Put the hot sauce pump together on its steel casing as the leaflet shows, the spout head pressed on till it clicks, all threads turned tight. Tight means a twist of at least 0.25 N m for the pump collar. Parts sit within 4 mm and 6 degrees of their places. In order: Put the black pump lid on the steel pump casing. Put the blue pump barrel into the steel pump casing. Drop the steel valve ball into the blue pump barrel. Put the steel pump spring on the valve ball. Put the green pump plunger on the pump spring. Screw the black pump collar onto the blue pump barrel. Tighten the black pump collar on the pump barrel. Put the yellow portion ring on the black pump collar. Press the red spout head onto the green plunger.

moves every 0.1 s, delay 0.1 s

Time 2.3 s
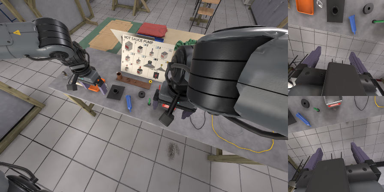C560 R523590285500600500594500466094e558491216 L439613324500600500594500466094e384522277 E520560

hold
R500498500 L500498500
R500494500e500494500 L500494500e500494500
R500488500e500487501 L500488500e500487500
R500483501e500482501 L500483501e500482501
R500478500e500480499 L500479500e500480500
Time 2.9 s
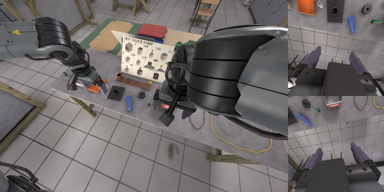C560 R523589285500600500594500466094e558491216 L439613324500600500594500466094e384522277 E520560

R500474500e500479497 L500474500e500478498
R500476500e500479498 L500476500e500478498
R500480500e500480500 L500480500e500480500
R500481500e500480500 L500481500e500480500
R500480500e500480500 L500480500e500480500
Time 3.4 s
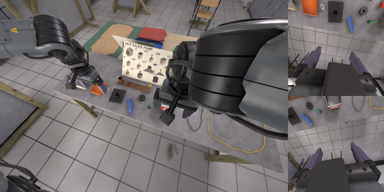C560 R523588285500600500594500466094e558491215 L439611324500600500594500466094e384521277 E520560

R500479500e500480500 L500479500e500480500
R500481500e500480501 L500481500e500481500
R500481500e500480501 L500481500e500480500
R500481500e500480500 L500481500e500480500
R500481500e500480500 L500481500e500480500
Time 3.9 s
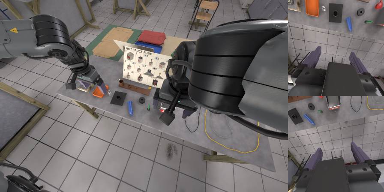C560 R523588285500600500594500466094e558491215 L439611324500600500594500466094e384521277 E520560

R500480500e500480500 L500480500e500480500
R500480500e500480500 L500480500e500480500
R500481500e500480500 L500480500e500481500
R500481500e500480500 L500480500e500481500
R500482500e500481501 L500483500e500481501
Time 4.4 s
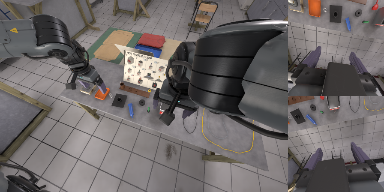C560 R523588285500600500594500466094e558491215 L439611324500600500594500466094e384521277 E520560

R500487500e500482503 L500488500e500483502
R500493500e500489503 L500493500e500490502
R500498500
hold
hold
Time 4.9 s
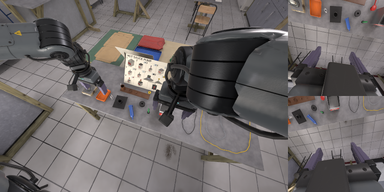C560 R523590285500600500594500466094e558491216 L439613324500600500594500466094e384522277 E520560

L500499500
hold
B502501503
B506505510
B513510521
B520515533
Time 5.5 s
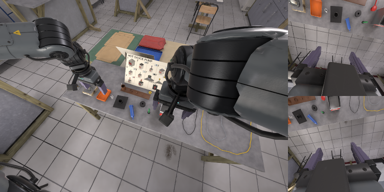C560 R523590285500600500594500466094e558491218 L439613324500600500594500466094e383522277 E520560

B527520544
B532525553
B536529560
B540532567
B542534571
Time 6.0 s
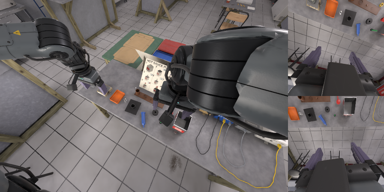C560 R523590285500600500594500466094e557491221 L439613324500600500594500466094e381522277 E520560

B544536574
B545537576
B544537576
B543535573
B541533569
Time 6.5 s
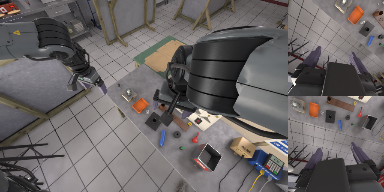C560 R523590285500600500594500466094e557491221 L439613324500600500594500466094e381522277 E520560

B537530564
B533527557
B529523548
B523518538
B517512528
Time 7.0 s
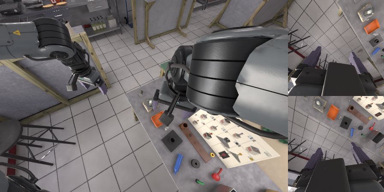C560 R523590285500600500594500466094e558491218 L438613325500600500594500466094e383522277 E520560

B510507517
hold
hold
hold
hold
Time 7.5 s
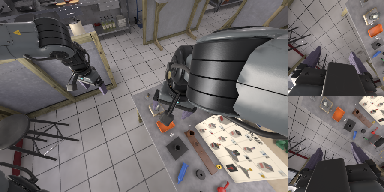C560 R523590285500600500594500466094e558491216 L439613324500600500594500466094e384522277 E520560

hold
E498500
E485501
E462502
E433504
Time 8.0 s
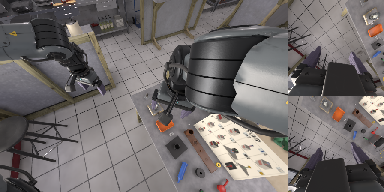C560 R520590287500600500596500472094e559491220 L433613321500600500596500472094e382522270 E516560

E404506
E379508
E359509
E345510
E338510
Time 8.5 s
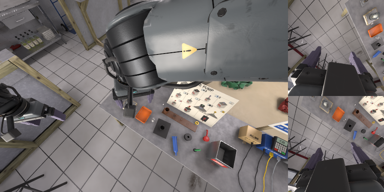C563 R482589288500600500593500537094e554490259 L393612261500600500593500537094e383521190 E478562

E339510
E348510
E364509
E386507
E413505
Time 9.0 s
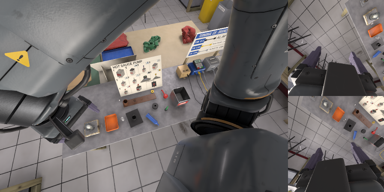C566 R448588259500600500538500593094e518490291 L405611176500600500538500593094e450520120 E432565

E444503
hold
hold
hold
hold
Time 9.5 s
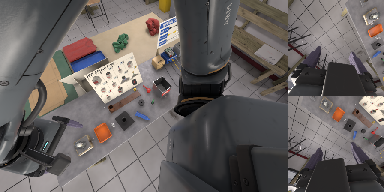C566 R444588248500600500519500598094e507489294 L418611159500600500519500598094e473520112 E421566

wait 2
R500501500500501500500
R501507503500504500500e493504507
R502515506500508500497e486508514
R503524508500512500500e479513520
R504530511500515500500e478515520
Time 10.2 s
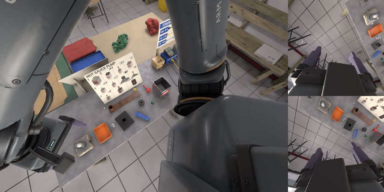C566 R445594251500600500530500595094e501493299 L418611159500600500519500598094e473520112 E421566

R505533512500517500500
R504534512500517500496
R504534512500517500500
R504533513500518500500
R504533513500518500500e480521516
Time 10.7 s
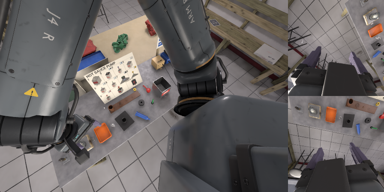C566 R447613258500600500560500580087e491501307 L418611159500600500519500598094e473520112 E421566

R504533512500517500496e478524517
R505533512500517500500e480524516
R504533512500517501500e480528518
R504534512500517501500e482528516
R504534512500517500496e483530515
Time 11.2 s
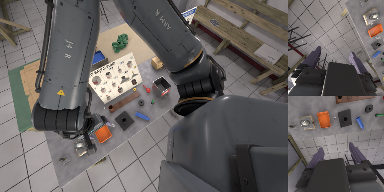C566 R449632264500600500583500555083e480516316 L418611159500600500519500598094e473520112 E421566

R504533512500517500500e483536519
R504533512500518500500e485536519
R505534513500518500500
R505534512500517500496e491530512
R504533512500517500500e492535513
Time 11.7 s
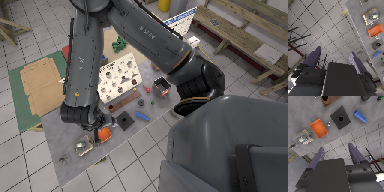C566 R452651271500600500597500524075e472534325 L418611159500600500519500598094e473520112 E421566

R504533512501517500500e494540518
R504533512500517500500e498544522
R504534512500517501496e500541519
R504534513500518501500e503540517
R504533512500518500500e504538513
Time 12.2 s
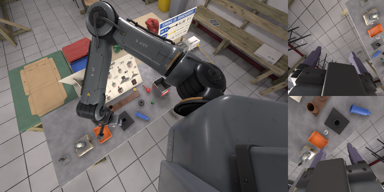C566 R454670278500600500600500491071e471557336 L418611159500600500519500598094e473520112 E421566

R504533512500517500500
R504533512500517500496
R504533512500517500500
R504534512500517501500e510532511
R504534512500517501500e512534511
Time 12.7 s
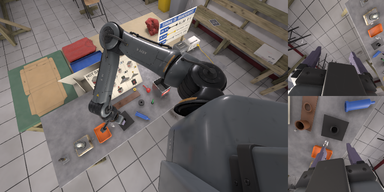C566 R456689285500600500591500458067e475574341 L418611159500600500519500598094e473520112 E421566

R505533513500517500496
R504532512500517500500
R504531511500517500500
R503525509500513500500
R502517507500509501500
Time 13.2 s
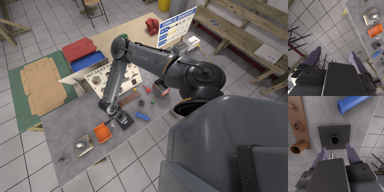C566 R458706291501600500574500432063e479587343 L418611159500600500519500598094e473520112 E421566

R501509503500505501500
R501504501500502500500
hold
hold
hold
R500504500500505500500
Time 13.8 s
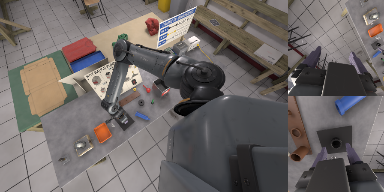C566 R459708292500600500570500429063e480588343 L418611159500600500519500598094e473520112 E421566

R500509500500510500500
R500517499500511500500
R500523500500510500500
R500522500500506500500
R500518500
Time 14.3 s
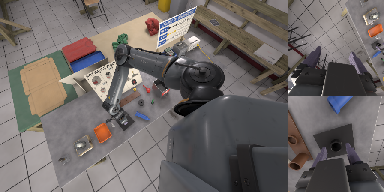C566 R459717292500600500557500418063e481596341 L418611159500600500519500598094e473520112 E421566

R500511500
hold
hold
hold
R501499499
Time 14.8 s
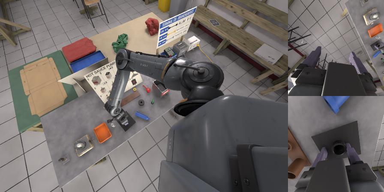C566 R459720292500600500557500418063e481597340 L418611159500600500519500598094e473520112 E421566

R504499498
R505500498
R505500498
R503500498
hold
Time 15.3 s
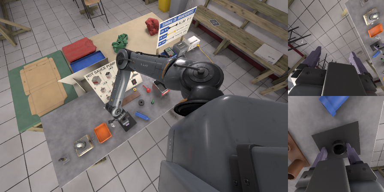C566 R461720291500600500557500418063e481598340 L418611159500600500519500598094e473520112 E421566

hold
R503500499500500500491
R506500498500500500484
R508500498
R507500498
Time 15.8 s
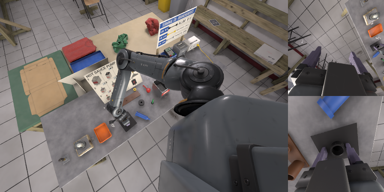C566 R463720290500600500557500418055e482598340 L418611159500600500519500598094e473520112 E421566

R504500499
hold
hold
R500500499500500500460
R500500499500500500460
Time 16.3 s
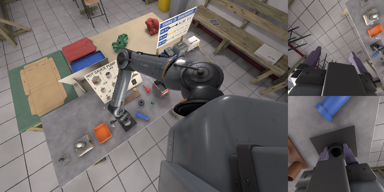C566 R464720290500600500557500418043e482598341 L418611159500600500519500598094e473520112 E421566

R500500500500500500490
R500500500500500500490
R500496500500500500490
R500488500
R504478503
R511471508500501500500e506479516
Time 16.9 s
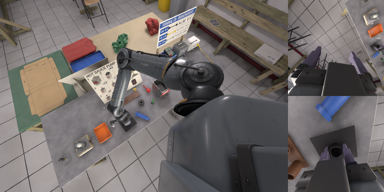C566 R464717290500600500557500418043e483595343 L418611159500600500519500598094e473520112 E421566

R522470514e515480523
R532474520500501499500e531489532
R539478523500502500500e539492534
R540480525500502500500
R539481524500502500500e546489530
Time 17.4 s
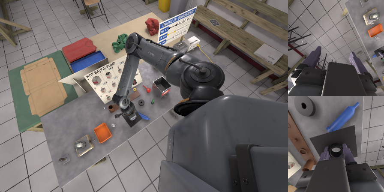C566 R480702299499600500555500416043e499587360 L418611159500600500519500598094e473520112 E421566

R540482525e554491528
R542484526500502499500
R541485525e562487521
R541486525500502500500e568486515
R543488526
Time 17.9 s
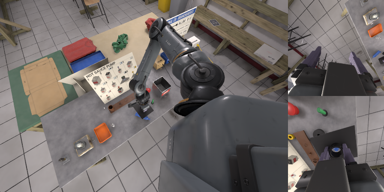C566 R503693313500600500552500415043e533580372 L418611159500600500519500598094e473520112 E421566

R543489527500502500500
R542490526500502500500
R543491526500502500500
R543491526500502500500
R542492526500502500500e559472477
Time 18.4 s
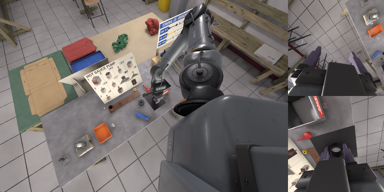C566 R527687328500600500549500413043e571565368 L418611159500600500519500598094e473520112 E421566

R539494524500502500500e552474474
R532495520
R522496514500501500500
R512498508
R506499504
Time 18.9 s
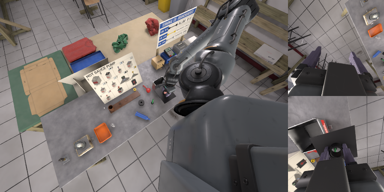C566 R544684339500600500546500411043e589555358 L418611159500600500519500598094e473520112 E421566

hold
R500500500
hold
hold
R498500509
R496500519500499500500
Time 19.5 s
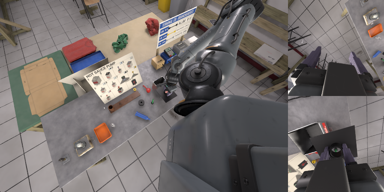C566 R545684340500600500546500411043e589555358 L418611159500600500519500598094e473520112 E421566

R494500530
R492500538500498500500e497502502
R491501542e497503503
R491502540501498500500e493506505
R494508528e490507507
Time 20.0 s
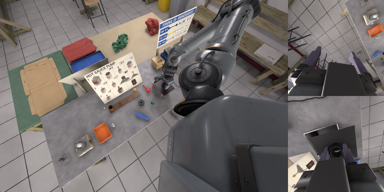C566 R541685359500600500549500413043e587556359 L418611159500600500519500598094e473520112 E421566

R497514514e491507507
R499514505
R500511502
R501509500
R501508500
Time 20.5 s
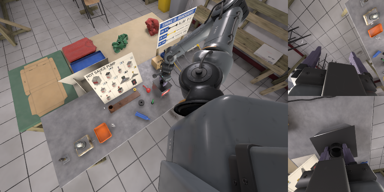C566 R540691365500600500550500413043e582559363 L418611159500600500519500598094e473520112 E421566

R500505500
hold
hold
R500501500500500500518
hold
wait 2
